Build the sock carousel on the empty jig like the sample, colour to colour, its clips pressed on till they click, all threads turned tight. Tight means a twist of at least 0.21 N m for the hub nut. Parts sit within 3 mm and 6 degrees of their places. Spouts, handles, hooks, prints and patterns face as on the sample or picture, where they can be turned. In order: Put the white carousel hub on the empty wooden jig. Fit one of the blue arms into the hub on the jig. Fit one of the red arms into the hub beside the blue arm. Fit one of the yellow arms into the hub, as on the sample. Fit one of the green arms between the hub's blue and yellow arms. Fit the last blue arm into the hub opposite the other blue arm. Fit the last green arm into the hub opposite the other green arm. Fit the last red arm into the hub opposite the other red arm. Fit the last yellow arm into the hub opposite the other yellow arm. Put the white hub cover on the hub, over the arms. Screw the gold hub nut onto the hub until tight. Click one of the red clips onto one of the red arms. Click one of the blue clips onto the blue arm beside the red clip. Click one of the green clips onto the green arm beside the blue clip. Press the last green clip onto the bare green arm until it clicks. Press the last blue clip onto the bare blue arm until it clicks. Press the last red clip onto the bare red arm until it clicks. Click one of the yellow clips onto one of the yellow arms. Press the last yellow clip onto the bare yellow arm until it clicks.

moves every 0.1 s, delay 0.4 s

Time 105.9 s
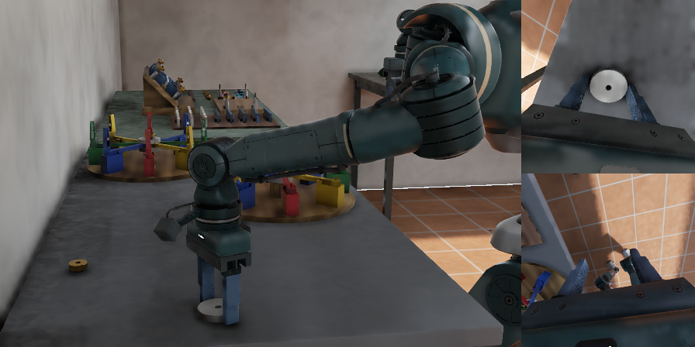C514 R590567679500600500599500515069e664515664 L481607472501600501451500587063e547532443

hold
hold
L500488501500499500500e502501500
L500475502500497500500e505499499
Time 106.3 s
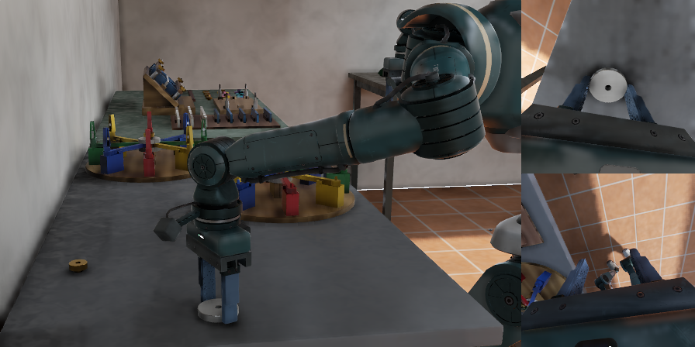C514 R590567679500600500599500515069e664515664 L481607472501600501451500587057e547532443

L501462507500493500500e505492498
L502454515500490500500e500490499
L504454527500489500500e496493500
L506461537500489500500
L507470546500489500500
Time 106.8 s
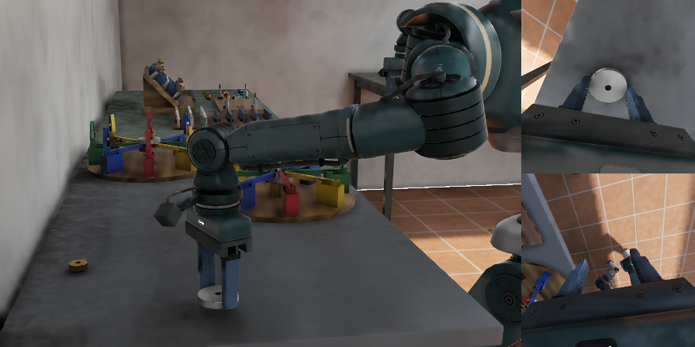C514 R590567679500600500599500515069e664515664 L481600472501600501448500585057e549532443

L508479552500488500500
L509487555500488500500e468499510
L509492556501488500500e466502512
L509496557501489500500e461499516
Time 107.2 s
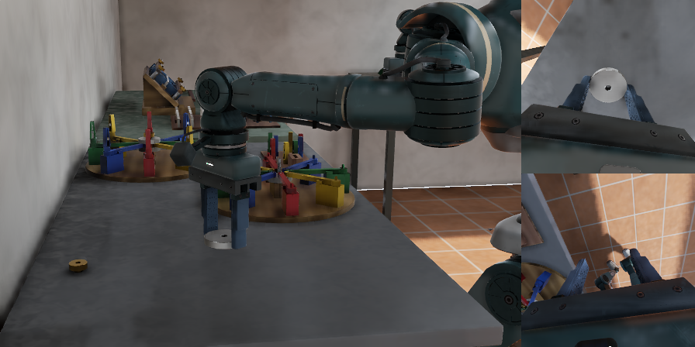C514 R590567679500600500599500515069e664515664 L483581487500600500434500575057e545528444

L509499558501489500500e458495519
L509501558500488500500e454496525
L509500557501488500500
L509500557501488500500
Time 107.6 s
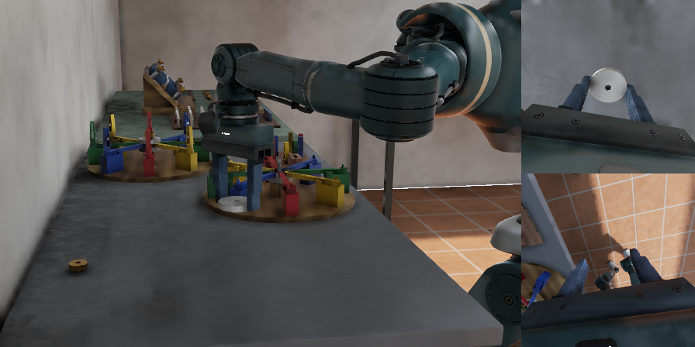C514 R590567679500600500599500515069e664515664 L488577510500600500422500563057e531527449

L510500557501488500500
L509500558501488500500
L509500557501488500500
L509500557501488500500
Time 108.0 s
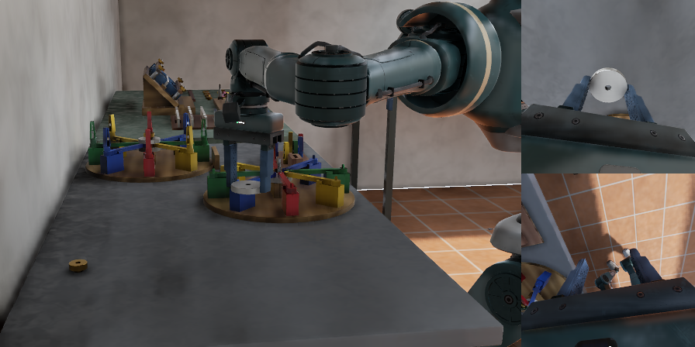C514 R590567679500600500599500515069e664515664 L492577534500600500413500549057e512524461

L510499557500489500500
L509499557500489499500
L509500557501488500500
L509500557501488500500e486494557
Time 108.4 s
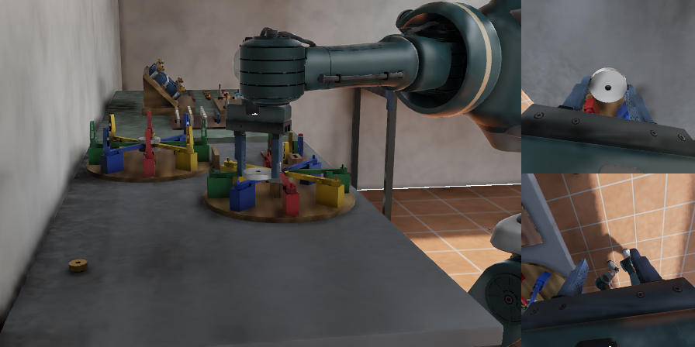C514 R590567679500600500599500515069e664515664 L497577558500600500406500533057e496521482

L510500557501489500500e491494558
L510500557500489500500e496495560
L510500557500488500500e501496559
L509500555501489500500e505497555
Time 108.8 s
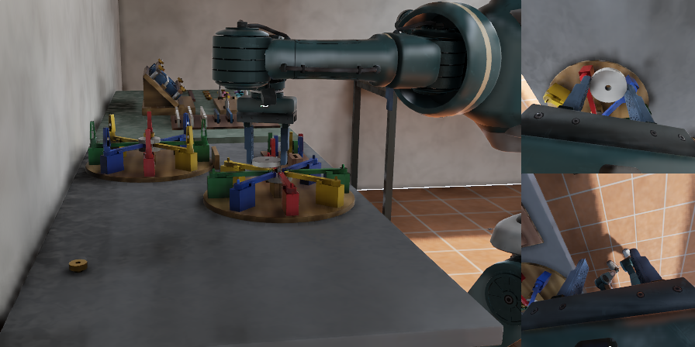C514 R590567679500600500599500515069e664515664 L501577581501600500402501517057e487519507

L508502551501490500500e508501551
L506509536501493500500
L503514519500495501500
L500511506
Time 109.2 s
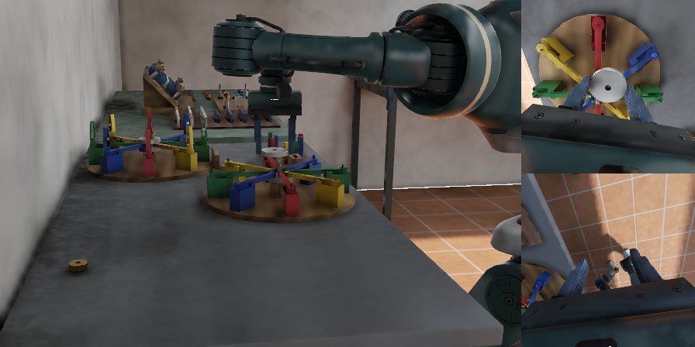C514 R590568679500600500599500515069e664516664 L506577605501600499400501501057e488517532

hold
hold
L500500500
hold
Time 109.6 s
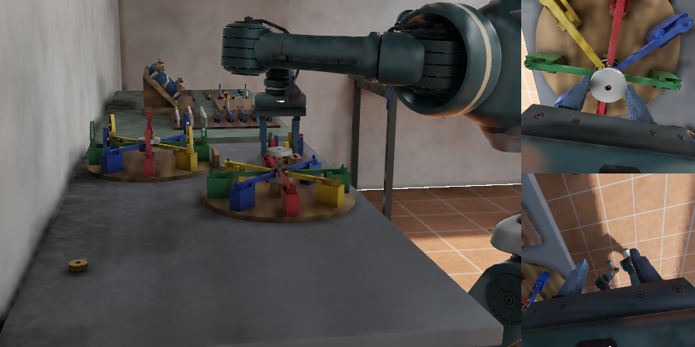C514 R590568679500600500599500515069e664515664 L508581615500600499400500493057e490519542

L500502500501500499500
L500504500
L500505500
L500505501
L500506500
L500506500
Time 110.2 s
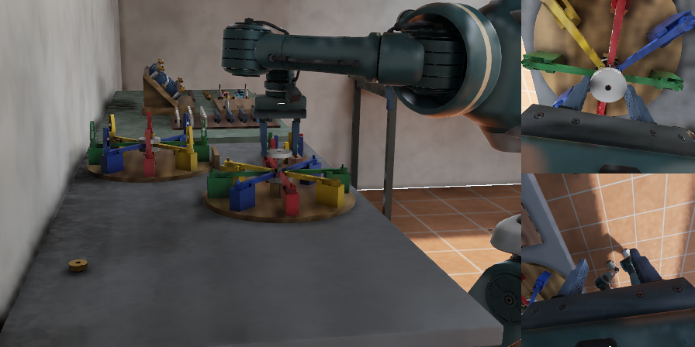C514 R590567679500600500599500515069e664515664 L508581615501600500400501493057e490519542

L500506500
L500506500
L500506500
L500506500
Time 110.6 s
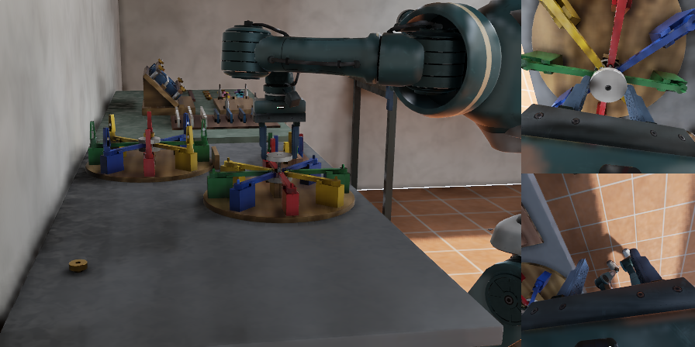C514 R590567679500600500599500515069e664515664 L508584615501600500400501493057e490521542

L500506500
L500506500
L500505500
L500505500
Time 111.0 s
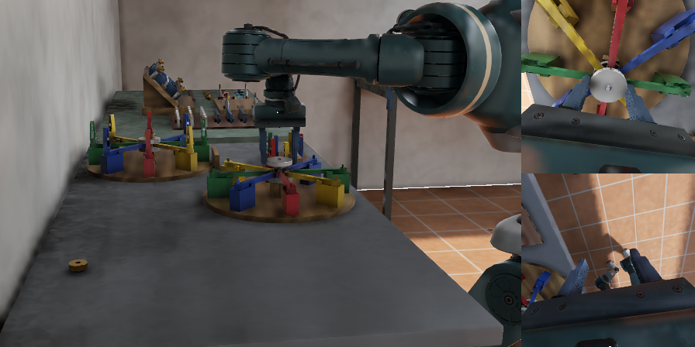C514 R590567679500600500599500515069e664515664 L508587615501600500400501493057e490522542

L500503500
hold
hold
L500500500500500500510
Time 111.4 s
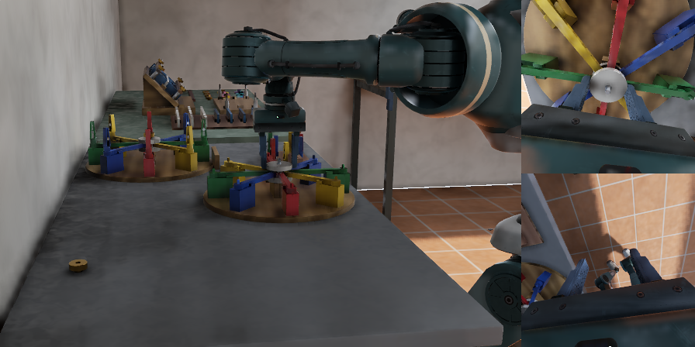C514 R590567679500600500599500515069e664515664 L508589615501600500400501493057e490523542

hold
hold
hold
hold
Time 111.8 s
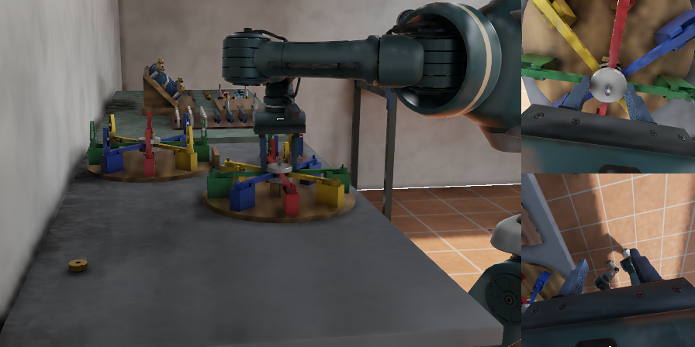C514 R590567679500600500599500515069e664515664 L508590615501600500400501493058e490523542

hold
L498491497
L494483493500499500500
L484483480500498500500
L474491466500497500476
L467497458500497500500
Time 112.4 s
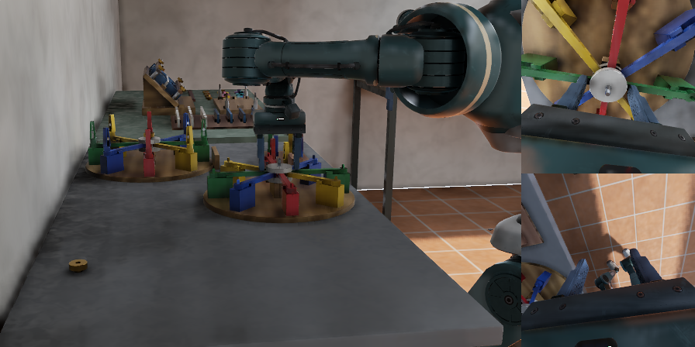C514 R590567679500600500599500515069e664515664 L508590615501600500400501493067e490523542

L466499457500497500500
L466500457499496500500
L466500456499496500500e502497457
L465500456500496500500
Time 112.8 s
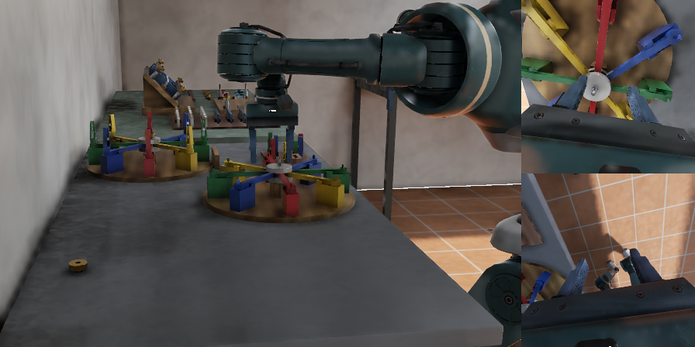C514 R590567679500600500599500515069e664515664 L501584608501600501400501490063e488521533

L466500456500496500500
L466500456499497500500
L465501456499497500500
L465500457500496501500
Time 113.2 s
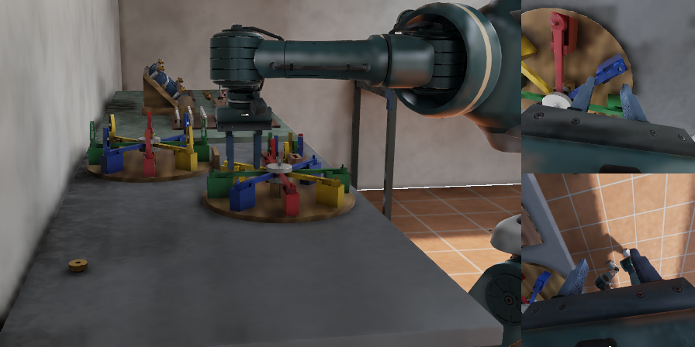C514 R590568679500600500599500515069e664516664 L485584588501600501401501484043e487520510

L466500456500496501500
L466500456499496500500
L466500457499496500500
L466500457500497500500
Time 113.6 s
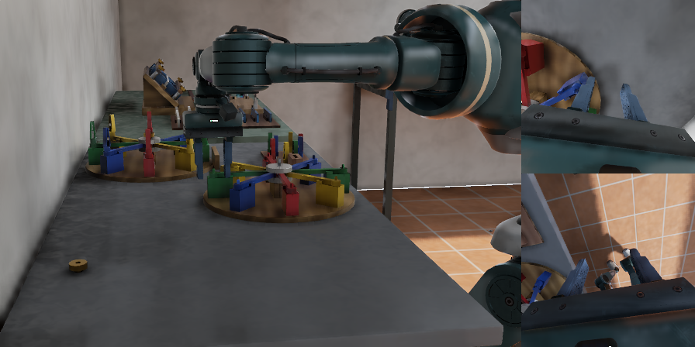C514 R590567679500600500599500515069e664516664 L472584572501600501402501480043e489521499

L466500456500497500500
L465500456500496500500
L465500456499496501500
L466500456499496501500
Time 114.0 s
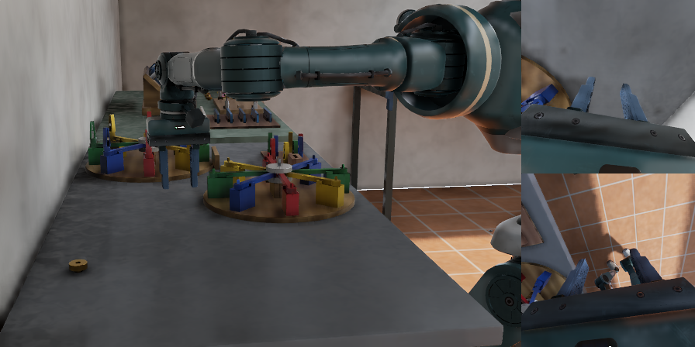C514 R590567679500600500599500515069e664516664 L455584552501600501403501474043e494522486

L467502457500497500500e500498499
L467506458500497500500e497498504
L468513460500496500500e495500509
L472523465499496501500e492505515
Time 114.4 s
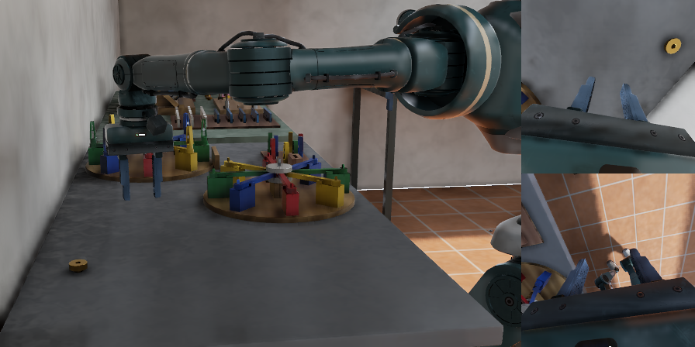C514 R590567679500600500599500515069e664516664 L440584534501600501405501469043e495523483

L478531473499497501500e492507517
L487531483
L494525493500498500500
L498514499
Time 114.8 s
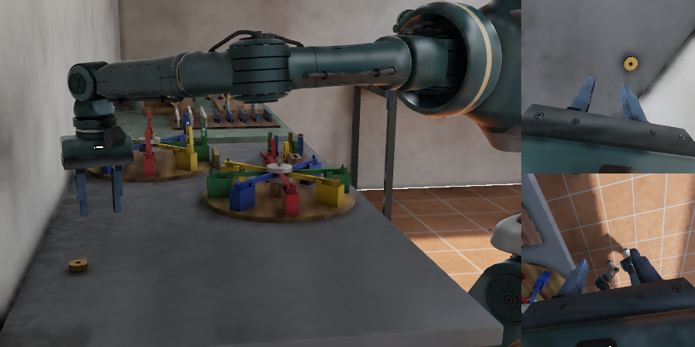C514 R590568679500600500599500515069e664515664 L426587517501600501407501464043e493523487

hold
hold
hold
L500503500500504501500
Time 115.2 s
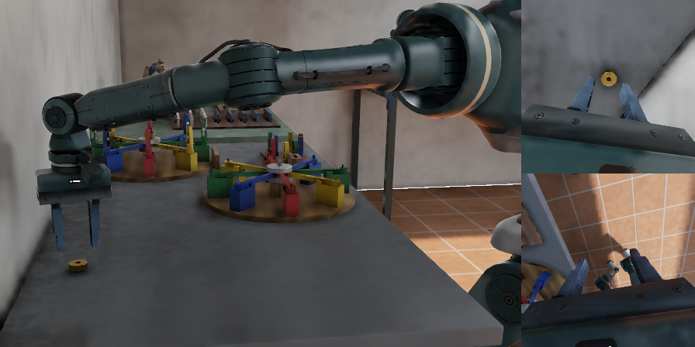C514 R590567679500600500599500515069e664515664 L421599511501600501408501461043e491526492

L500507501500508501500
L500511501500511500500
L500512501500512500491
L500512500500509500500
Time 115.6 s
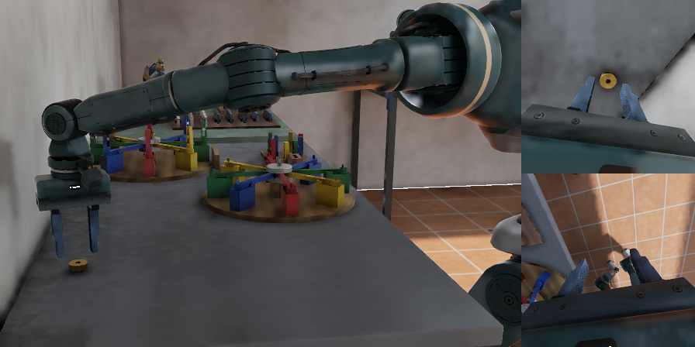C514 R590567679500600500599500515069e664515664 L421599511501600501408501461043e491526492

L500511500
L500507500
hold
hold
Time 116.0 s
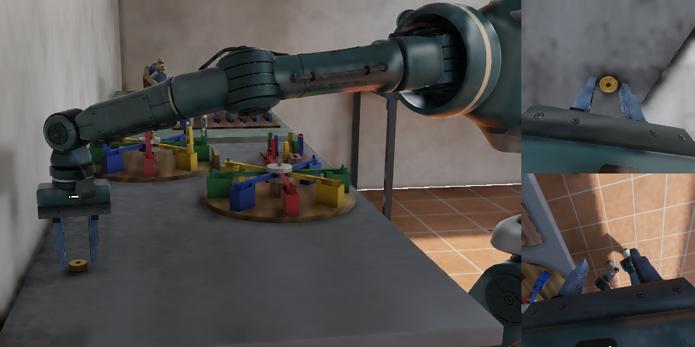C514 R590567679500600500599500515069e664515664 L421604511500600501403500476035e491527493

L500500500500500500485
hold
hold
hold
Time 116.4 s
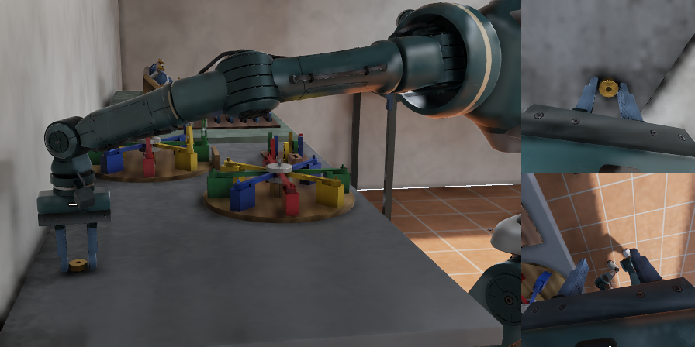C514 R590567679500600500599500515069e664515664 L421606511500600501403500478034e491529494

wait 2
L500490500500498500500
L500479501500495500500
L503467503500490500500
L506461508500485500500
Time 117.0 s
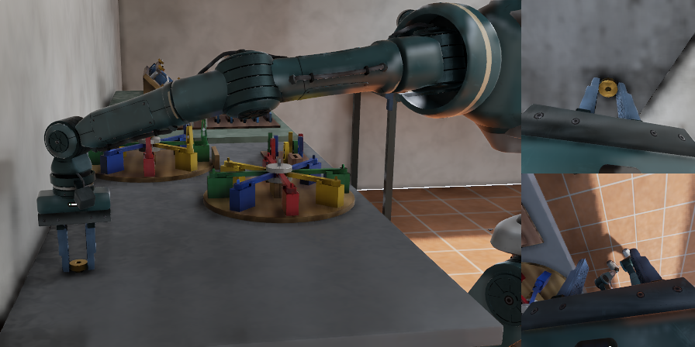C514 R590567679500600500599500515069e664515664 L421606511500600501403500478029e491529494

L511460514500481500500
L516462520500480500500
L521468526500481500500
L524474530500481500500
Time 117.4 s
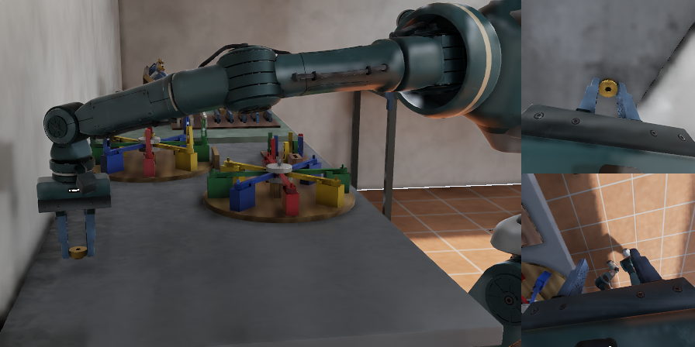C514 R590567679500600500599500515069e664515664 L422597512500600500405500468029e492524489

L526482534500480499500
L527487535500480499500
L528491537500481499500
L529494537500481500500
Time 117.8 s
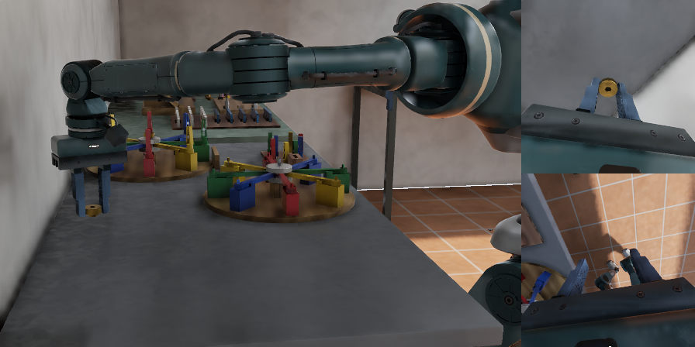C514 R590567679500600500599500515069e664515664 L429582521499600500417500444029e495522483

L530498537500480500500
L529500537500480500500
L529500537501481499500e495496511
Re500498499 L529500537501481499500e494495513
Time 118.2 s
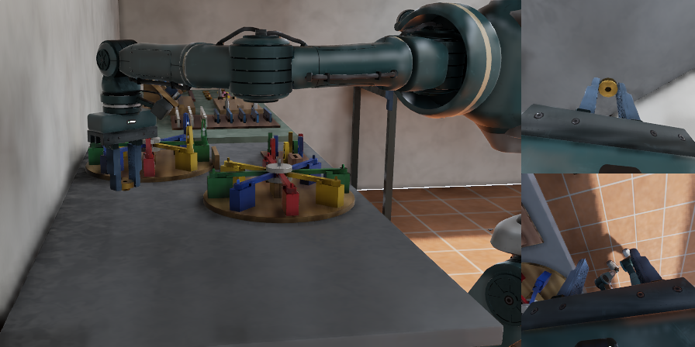C514 R590567679500600500599500515069e664515664 L441577535500600500436500423029e495521483

L529500537500480500500
L529499537500480500500
L529499537500481500500
L529500537500481500500
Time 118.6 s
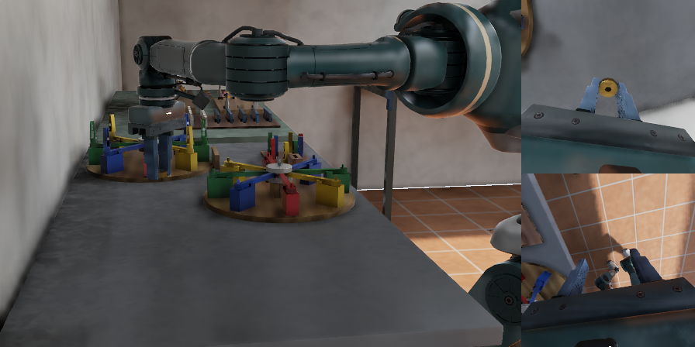C514 R590567679500600500599500515069e664515664 L454576551500600500460500408029e493520487

L529500537500480500500
L529500537501480500500
L530500537501480500500
L530500537500481499500
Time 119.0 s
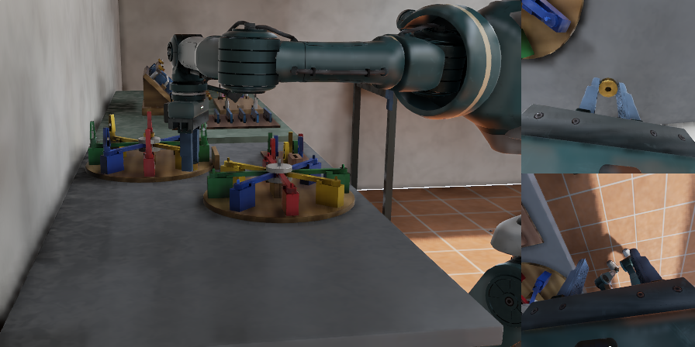C514 R590567679500600500599500515069e664515664 L466576566500600499487499401029e490519496

L529500537500481499500
L529500537500480500500e496496536
Re500503501 L529500537500480500500e499494536
L529500537501481500500
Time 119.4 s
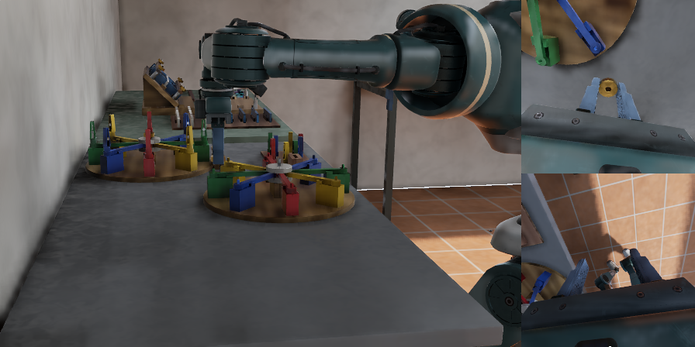C514 R590567679500600500599500515069e664515664 L479576581500600499515499401029e487519508

L529500537500481500500
L529498537500481500500
L528501535500481500500
L526504533501482500500
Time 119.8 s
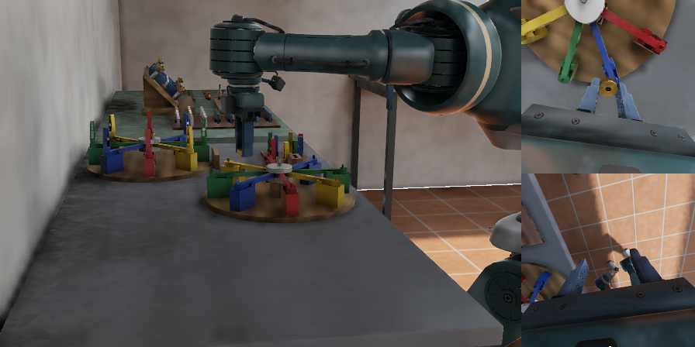C514 R590567679500600500599500515069e664514664 L490576594501600499539499408029e487517519

L518509523501487500500
L509513511500493500500
L503510503500497500500
hold
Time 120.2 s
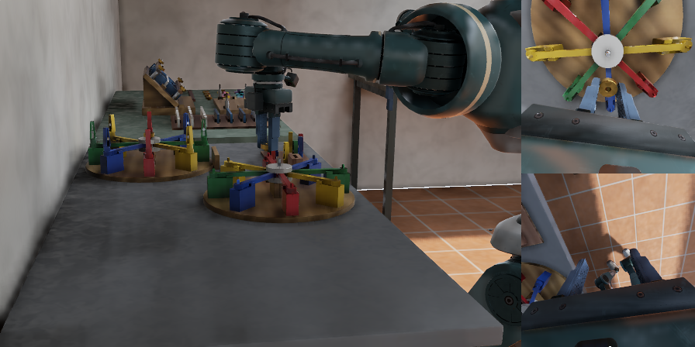C514 R590567679500600500599500515069e664516664 L503576609500600499562499422029e488517535

hold
hold
hold
hold
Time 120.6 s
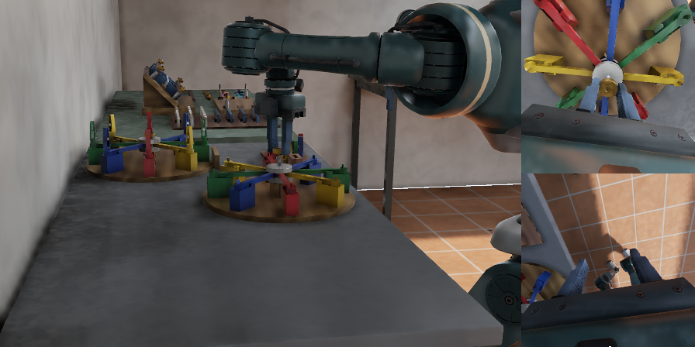C514 R590567679500600500599500515069e664516664 L508581615500600499572499431029e490519543

L500501500
L500503500
L500505500
L500505500
L500506500
L500506500
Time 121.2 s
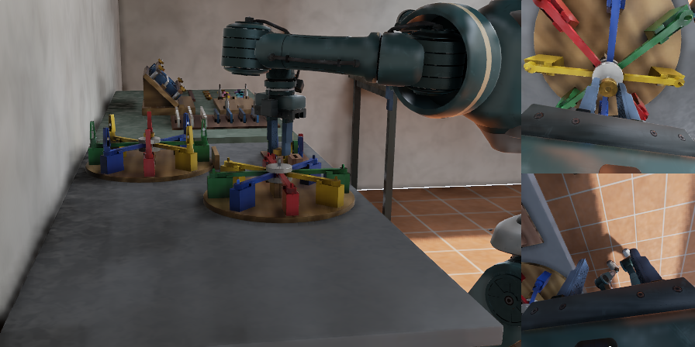C514 R590567679500600500599500515069e664516664 L508581615500600499572499430029e490519542

L500506500
L500506500
L500504500
L500502500
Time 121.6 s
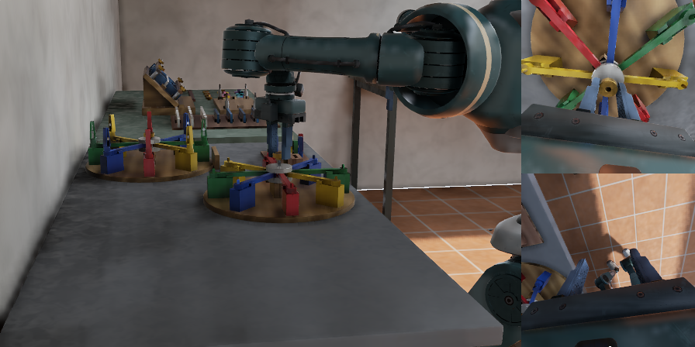C514 R590567679500600500599500515069e664516664 L508584615500600499572499430029e490520543

hold
hold
L500500500500522500500
L500500500500544499500
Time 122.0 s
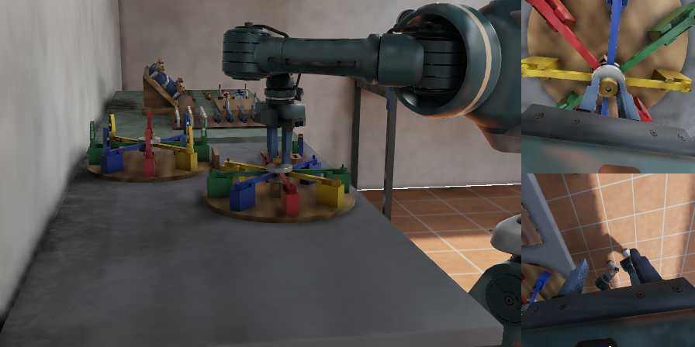C514 R590567679500600500599500515069e664516664 L508586615500600499572499430029e490521543

L500500500500553499500e500497499
L500500500500554499500
L500500500500554500500
L500500500500555500500
L500500500500555500500
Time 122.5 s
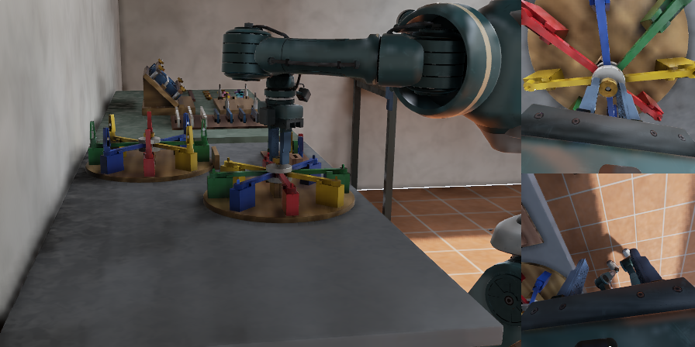C514 R590567679500600500599500515069e664515664 L508586615501600499539499408029e490521543

L500500500500552500500
L500500500499540500500
L500500500499527500500
L500500499500520500500
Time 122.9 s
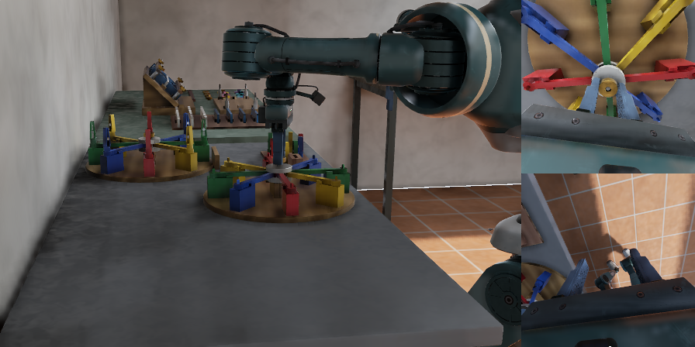C514 R590567679500600500599500515069e664515664 L508586615500600499464500407029e490521543

L500500499500518500500
L500500499499518500500
L500500500499520500500
L500500500499532500500
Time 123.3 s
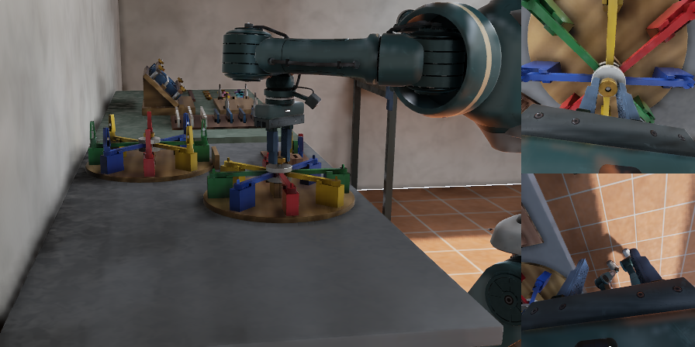C514 R590567679500600500599500515069e664515664 L508586615500600499422500437029e490521543

L500500500500546500500e501497500
L500500500500553500500
L500500500500554500500
L500500500499554500500
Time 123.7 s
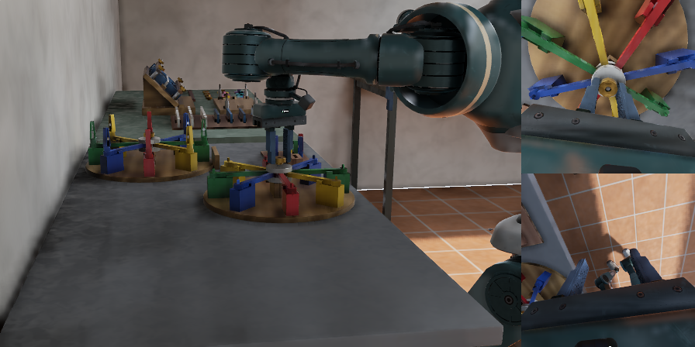C514 R590567679500600500599500515069e664515664 L508586615500600499407500463029e490522543

L500500500499555500500
L500500500500555500500
L500500500500555500500
L500500500500555500500
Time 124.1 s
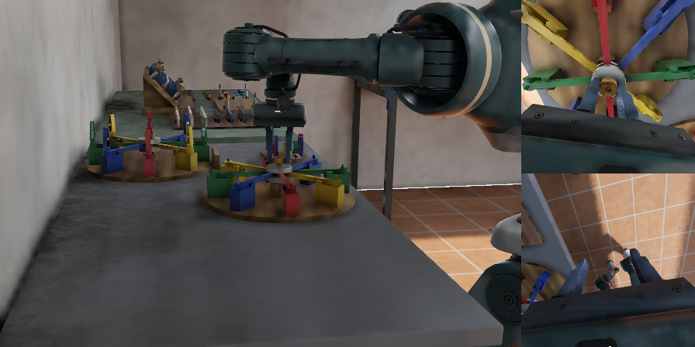C514 R590567679500600500599500515069e664515664 L508586615500600499407500536029e490521543

L500500500500554500500
L500500500500555500500e499498499
L500500500500555500500
L500500500499554500500
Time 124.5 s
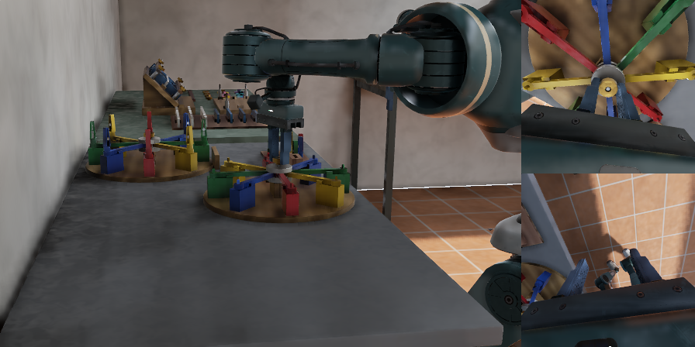C514 R590567679500600500599500515069e664515664 L508586615500600499459501591029e490522543

L500500500499554500500
L500500500500555499500
L500500500500555499500
L500500500500555500500
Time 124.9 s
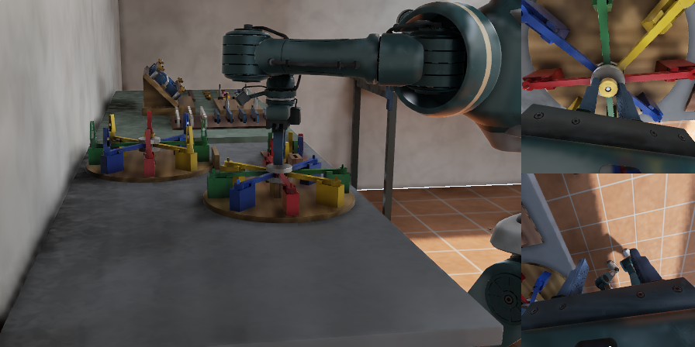C514 R590567679500600500599500515069e664515664 L508586615500600500536500593029e490522543

L500500500500551500500e500497501
L500500500500532500500
L500500500500513500500
hold
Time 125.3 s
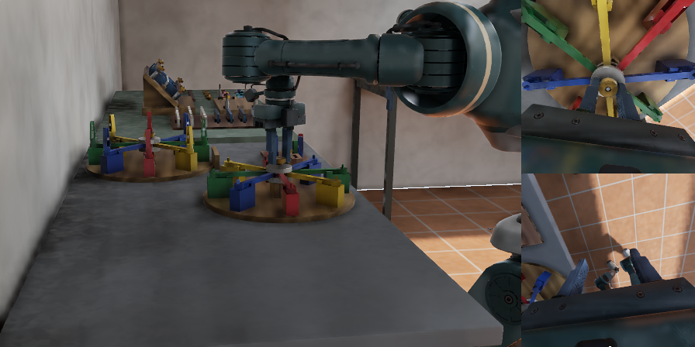C514 R590567679500600500599500515069e664515664 L508586615500600500587500549029e490522542

hold
L500500500500500500510
hold
hold
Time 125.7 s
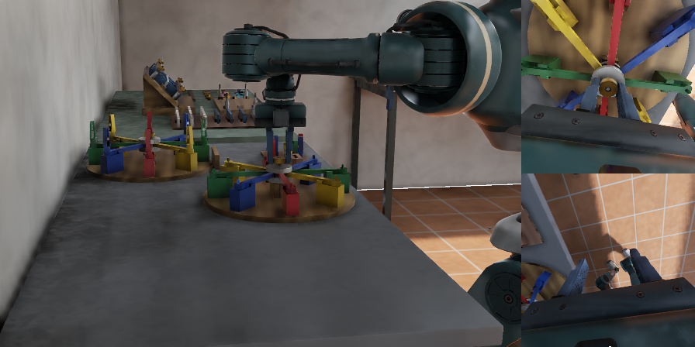C514 R590567679500600500599500515069e664515664 L508586615500600500600500503029e490522542

L499499501
L499499501500496500500
L500500500500478500500
L501500499500457500500
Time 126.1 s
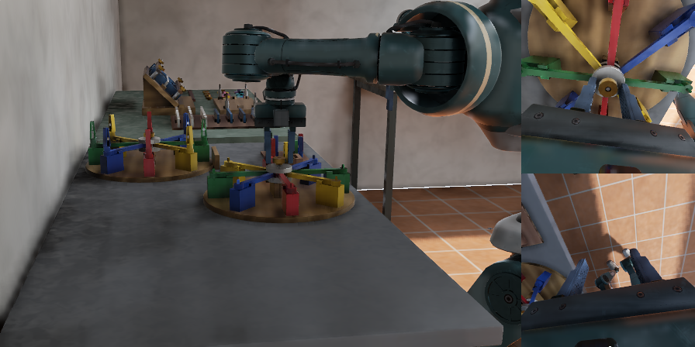C514 R590567679500600500599500515069e664515664 L508586615500600500600500503039e490522542

L500500500500446500500
L500500500500444500500
Re499500500 L500500500500444500500e500498500
L500500500500444500500
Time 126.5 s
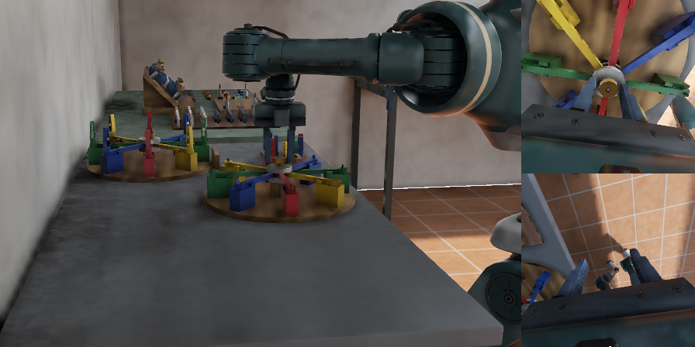C514 R590567679500600500599500515069e664515664 L508586615500600500597500523039e490522543

L500500501500444500500
L500500500500444500500
L500500500500444500500
L500500500501444500500e499498499
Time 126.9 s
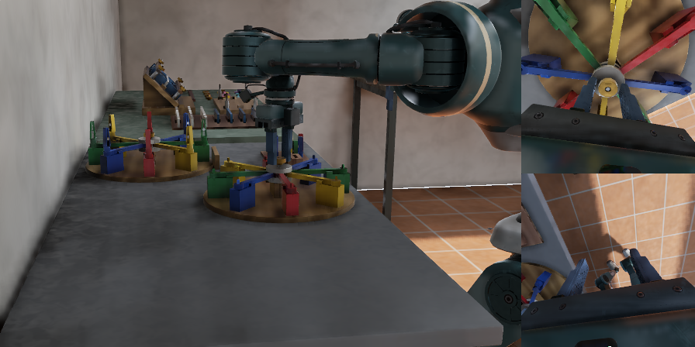C514 R590567679500600500599500515069e664515664 L508586615500600499559500581039e490522543

L500500500501444500500
L500500500500444500500
L500501500500444500500
L500500500500444500500
